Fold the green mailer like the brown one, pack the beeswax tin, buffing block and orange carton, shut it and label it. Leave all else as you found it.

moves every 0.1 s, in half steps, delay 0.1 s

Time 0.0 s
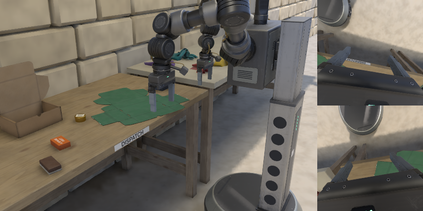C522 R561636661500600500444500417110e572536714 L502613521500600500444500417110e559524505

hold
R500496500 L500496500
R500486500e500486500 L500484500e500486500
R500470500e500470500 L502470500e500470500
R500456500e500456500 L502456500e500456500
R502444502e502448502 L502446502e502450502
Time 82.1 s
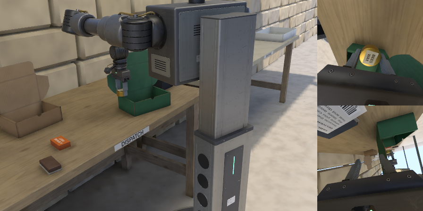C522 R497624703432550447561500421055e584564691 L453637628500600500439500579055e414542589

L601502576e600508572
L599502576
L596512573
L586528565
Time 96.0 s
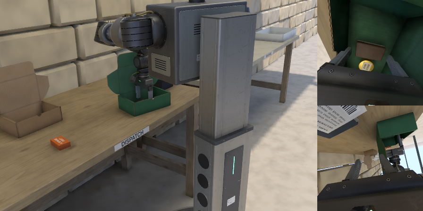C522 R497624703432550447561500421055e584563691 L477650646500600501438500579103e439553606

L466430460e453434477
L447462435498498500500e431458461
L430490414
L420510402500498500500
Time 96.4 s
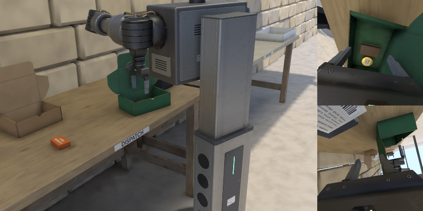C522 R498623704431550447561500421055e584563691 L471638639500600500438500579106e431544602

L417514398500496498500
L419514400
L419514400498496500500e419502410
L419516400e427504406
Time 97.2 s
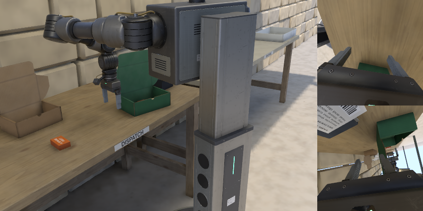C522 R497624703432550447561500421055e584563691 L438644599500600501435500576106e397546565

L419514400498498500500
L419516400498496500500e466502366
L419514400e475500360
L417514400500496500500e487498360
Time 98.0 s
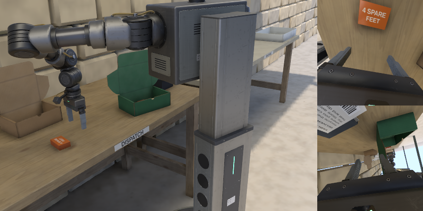C522 R497624703432550447561500421055e584563691 L405650559501600500432500574106e387548510

L443510430
L460506453
L479502478
hold
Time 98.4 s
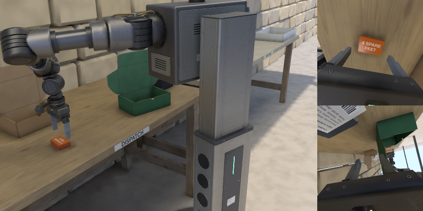C522 R497623703432550447561500421055e584563691 L393652544500600501431499572106e390549493

hold
hold
hold
L500514500
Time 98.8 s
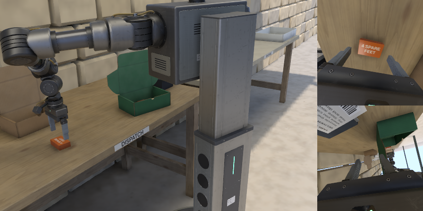C522 R497624703432550447561500421055e584563691 L392652543500600500431499572106e391549492

L498530500
L498546500
L498550500
L500544500
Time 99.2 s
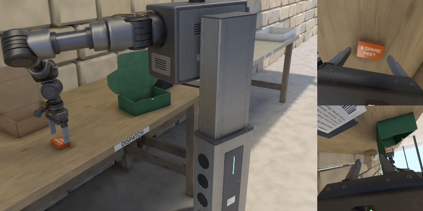C522 R497624703432550447561500421055e584563691 L392657543500600500431500572106e390551494

L500530500500498500500
L500516500
L500504500500500500500
L500500500
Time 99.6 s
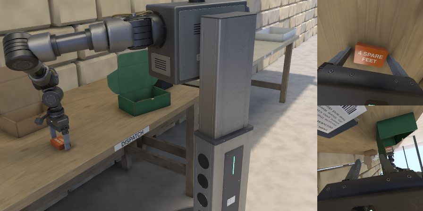C522 R497624703432550447561500421055e584563691 L392664543500600500430500572106e389554497

L500498500500500500471
hold
hold
hold
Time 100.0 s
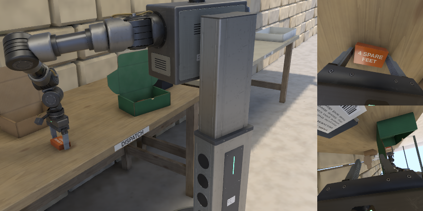C522 R497624703432550447561500421055e584563691 L392664543500600500430500572088e389554497

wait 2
L500496500
L500474500
L500448500
L502432500
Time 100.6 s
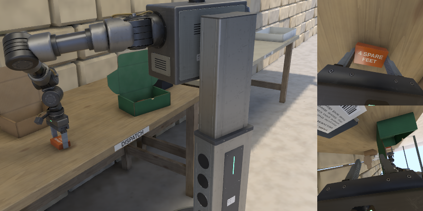C522 R497624703432550447561500421055e584563691 L392662543500600500430500572079e390553496

L502434500
L500458500
L500484500
hold
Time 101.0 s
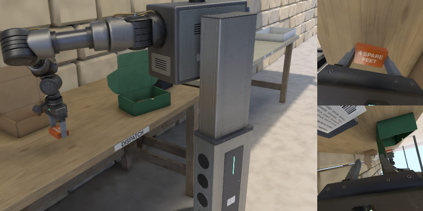C522 R498623703432550447561500421055e584563691 L392650543500600500430500572079e391549491

hold
hold
L511496514
L523494532500502500500
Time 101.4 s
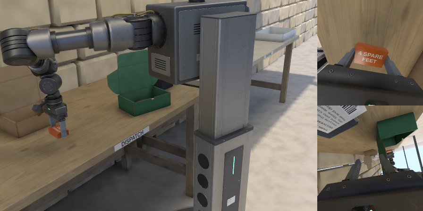C522 R497624703432550447561500421055e584563691 L392650543500600500430500572079e391549492

L539490562500504500500
L553486583500504500500
L564482598500504500500
L571482600500504500500e486492625
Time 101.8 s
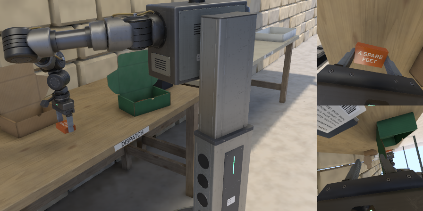C522 R497623703432550447561500421055e584563691 L399648554500600500432500573079e388549502

L571480604500504500500
L570480607500504500500
L569482605500506498500
L571482604
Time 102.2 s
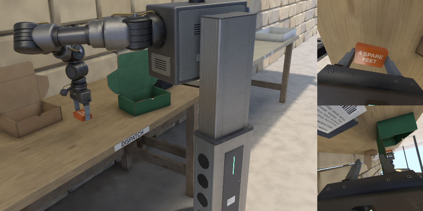C522 R497624703432550447561500421055e584563691 L415644577500600500434500575079e387548535

Re500500500 L571480604500504500500e531488628
L571480604500504500500e540486629
L571480604502506500500e544490620
L571482604e550490610
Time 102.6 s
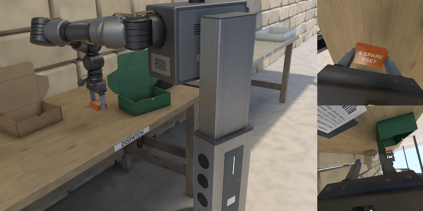C522 R497624703432550447561500421055e584563691 L427641596500600500436500577079e392546554

L573484602500504500500
L578486595e570482607
L587492589500502500500e577476603
L590496584e582484594
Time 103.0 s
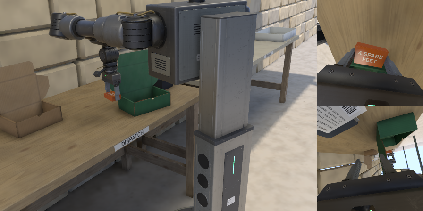C522 R497624703432550447561500421055e584563691 L442638616500600500438500579079e404544577

L591510580
L583528569
L565552552
L544572536502500500500
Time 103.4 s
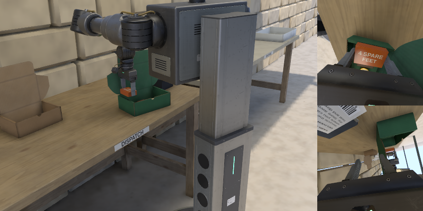C522 R498624703432550447561500421055e584563691 L460640633500600499439500579079e421544595

L524582520
L507578507
L500566500
L498552498
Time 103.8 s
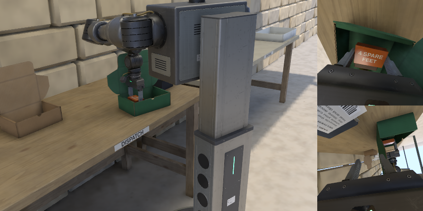C522 R497624703432550447561500421055e584563691 L467655638500600500439500579079e429556600

L500532500
L500520498
hold
hold
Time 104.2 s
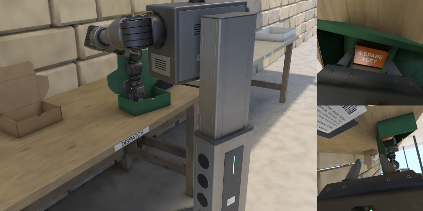C522 R497624703432550447561500421055e584563691 L466663638500600500439500579079e431562600

L500500500
L500500500
hold
L500500500500500500513
hold
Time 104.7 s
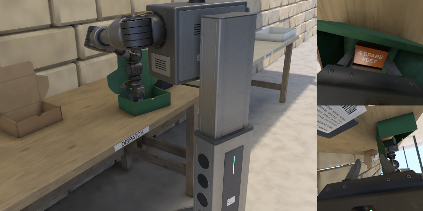C522 R497624703432550447561500421055e584563691 L466663638500600500439500579079e431562600

hold
hold
L500502498
L500508498
R485500487 L500512498
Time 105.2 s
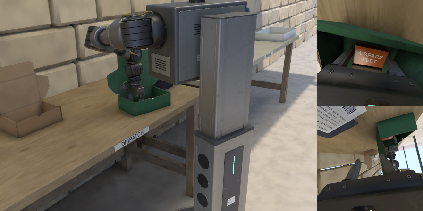C522 R497624703432550447561500421055e584563691 L466664638500600500439500579092e431562600

R458500463 L500514500
R454500450 L500516500
R477500454
R504502460
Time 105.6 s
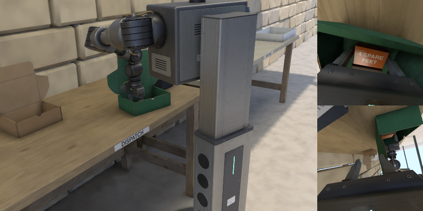C522 R491623695432550447562500421055e585566690 L466664638500600500439500579092e431563600

R520502457
R517500450
R507500444
R492500440
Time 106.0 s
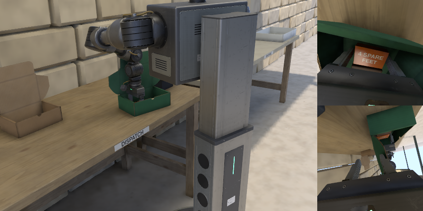C522 R494624687431550447561501421055e593569689 L466664638500600500439500579092e431563600

R474500440e506512497
R455498448
R441500459
R437500472
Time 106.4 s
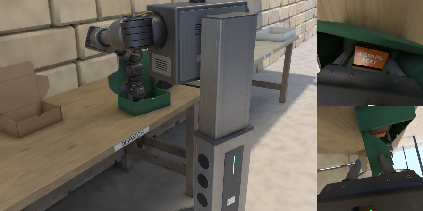C522 R489623675432550447562501421055e595572688 L466664638500600500439500579092e431563600

R443502479
R461500487
R480500494
hold
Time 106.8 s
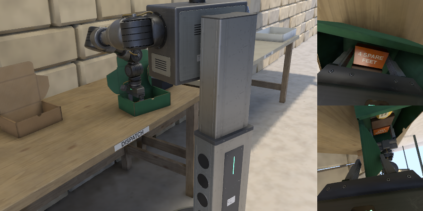C522 R480623671432550447562500421055e587574688 L466664638500600500439500579092e431563600

hold
R499502504500500500460
R499502504500500500460
R498502502500500500460
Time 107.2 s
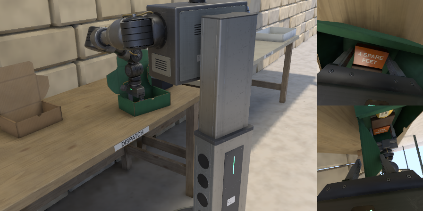C522 R480623671432550447562500421047e586574688 L466664638500600500439500579092e431563600

R498504502500502498460
hold
hold
hold
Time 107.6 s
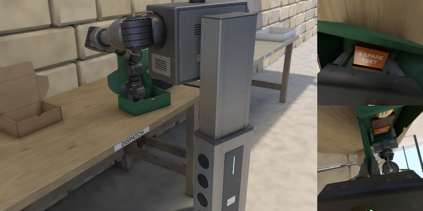C522 R479623671432550447562500421008e586574688 L466664638500600500439500579092e431563600

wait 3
L500506500
L500490500
L500460500
L498428500
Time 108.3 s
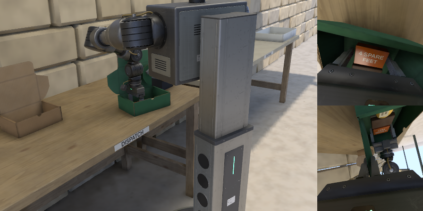C522 R479623671432550446562500421008e586574688 L466663638500600500439500579092e431563600

R500502500500500500500 L498404498
L495398495504500497500
L481408485510500488500
L464432472518500476500
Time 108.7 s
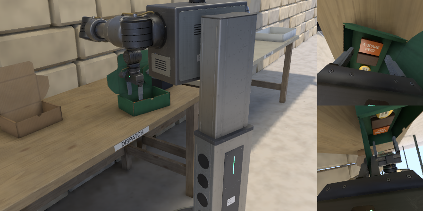C522 R479623671432550446562500421008e586574688 L466644637502600502439499579092e426552598

L440462455527500462500e362500360
L426482443535500450500
L418494435540500445500
L416494433542500445500
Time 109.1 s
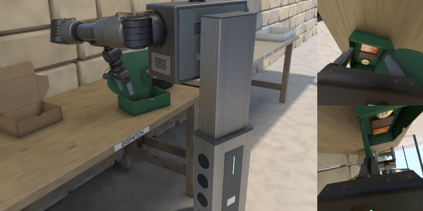C522 R479623672432550446562500421007e586573688 L454636628528594522439500579092e402550573

L417492439543500447500
L417488449541498449464
L420484479534498457500
L428476516526500466500
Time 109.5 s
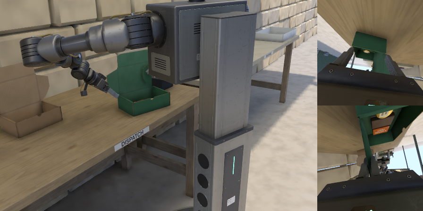C522 R479623671432550446562500421007e586574688 L437634616557569545438500579085e388561531

L436472559518500478500
L446468588511500486500e504498562
L454468599506500491500
L457468594505500493500
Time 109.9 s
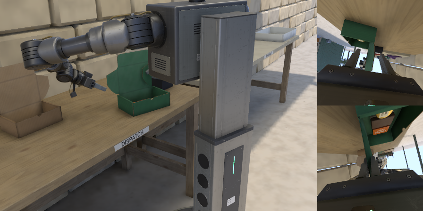C522 R479623671432550446562500421007e586574688 L425628629567553552438500579056e388563531

L467476570503500495500
L483484548504498497500
L516492540
L548498535
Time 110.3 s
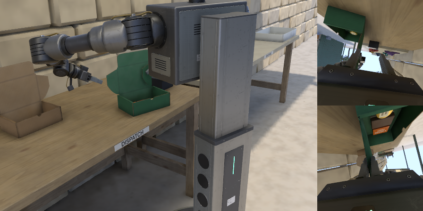C522 R479623671432550446562500421007e586574688 L419623642568550554438500579056e390562544

L556500517500500500500
L544500493
L538500474
L542502467
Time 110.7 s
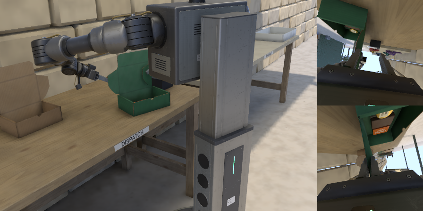C522 R479623671432550446562500422007e586574688 L429623644568550554438500578056e391564546

L552500474
L560500482
L563500500e503508504
L562500516e507506523
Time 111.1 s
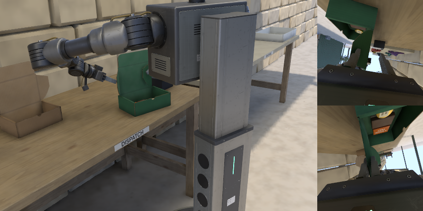C522 R479623671433550445563500423008e585574688 L441623639568550554438499578056e391567541

L558500536e512508542
L550500547e516510552
L539500552
L529500543500500500460
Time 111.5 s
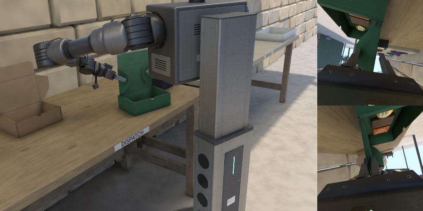C522 R479623671432550446562500421008e586574688 L450623646568550553438500579056e393568547

L517500525500500500460
L506500509500500500460
L500500500500498500460
L498500500500498500465
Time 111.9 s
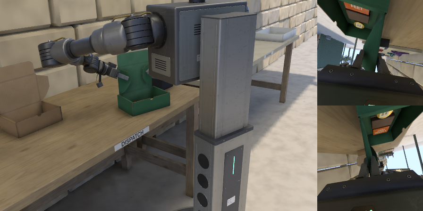C522 R479623671432550446562500421007e586574688 L453623651568550553438500579022e395569553

hold
hold
hold
hold
hold
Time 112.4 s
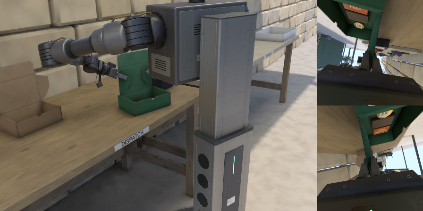C522 R479623671433550445563500422008e586574688 L453623650569550553439500579008e395569553

R507504493512504510500 L507502493512498510500
R515506483527504521500 L515504481527498521500
R525512471541504533500 L524508469541498533500
R530516464549504541500 L532514463550498539500
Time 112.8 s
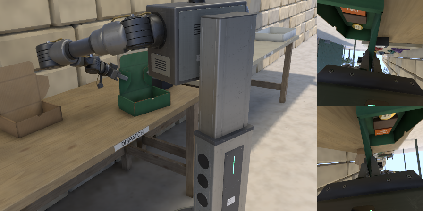C522 R481623669428549452562515423008e591575687 L455624648564550558440485578008e394569550

R532524463554504545500 L533520461557498542500e500548437
R530530466556504546500 L532526463557498544500e508560439
R528536468554502546500 L530532466557500542500e517572444
R525538471554502545500 L526536468557500540500e526580448
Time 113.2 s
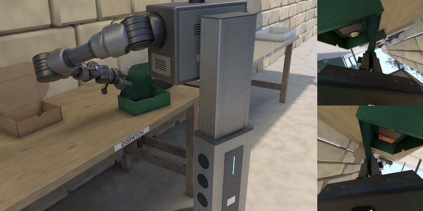C522 R487628661414540469550559437008e607583682 L461628641549542577451440564008e393578538

R520534478542504539500 L520532476547500532500
R513526485530504529500 L513522485533500522528
R505514495516504517500 L507512493518500511500
R502506500
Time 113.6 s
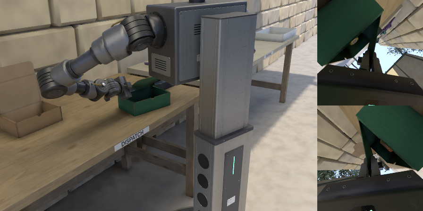C522 R491634657406527479533584458008e616593674 L464634636541528587468415543012e399592530

hold
hold
R500502498498500500500
L500498498
L493494483
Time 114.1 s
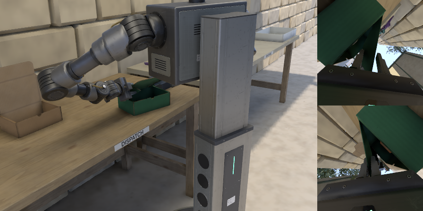C522 R491634657406526480532585458008e616594673 L464634636541527587468415542036e399592530

L482486463
L465470448491498496500
L457454447480498490464
L469440478462496483500
